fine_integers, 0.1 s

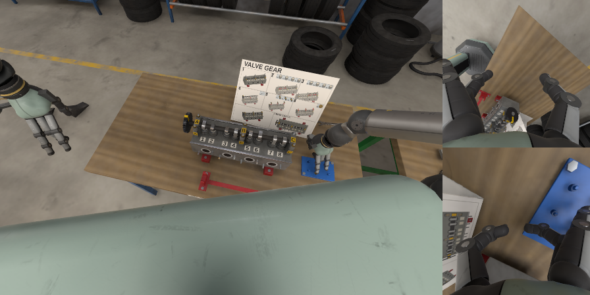R 405 -483 39, 19 -10 -98, -97 -15 -17, 24, tips 0 -21 129, 23 101 131, 0 20 130, -23 103 129. L 490 451 315, 0 1 -100, 99 16 0, 83, tips 0 52 145, 23 -102 130, 0 -49 146, -23 -102 129. Base. Camera 116 -8 777, 44 -6 -90, -13 -99 0
40478,-48253,3946,-23286,20168,-3250,2359,0,-2123,12884,2303,10063,13100,0,2006,13046,-2303,10287,12890,49003,45142,31544,-20308,-23888,-51,8338,0,5177,14498,2303,-10226,12955,0,-4931,14644,-2303,-10215,12909,0,0,0

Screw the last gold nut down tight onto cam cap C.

40411,-47941,3969,-23282,20161,-3261,2328,0,-2186,12889,2303,10277,12892,0,1980,13033,-2303,10296,12939,49005,45136,31540,-20312,-23888,-41,8394,0,5161,14502,2303,-10180,12978,0,-4892,14643,-2303,-10155,12996,2,7,2
